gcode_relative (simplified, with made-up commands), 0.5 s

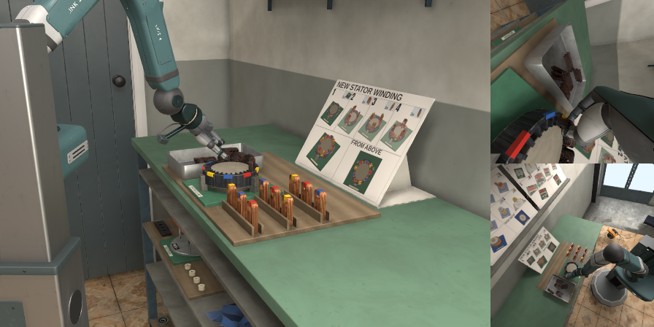R 423 -373 93, -5 -66 -75, 100 -1 -5, 0, tips 14 36 124, 16 57 124, 7 44 70. Base. Camera -870 -471 462, 96 3 -29, 3 -100 -1

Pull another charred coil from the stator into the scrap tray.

G91 G1 X-0.1 Y0.5 Z3.3
M100 (thumb) 1.2 1.4 -1.1
M100 (middle) 0.1 0.3 -5.5
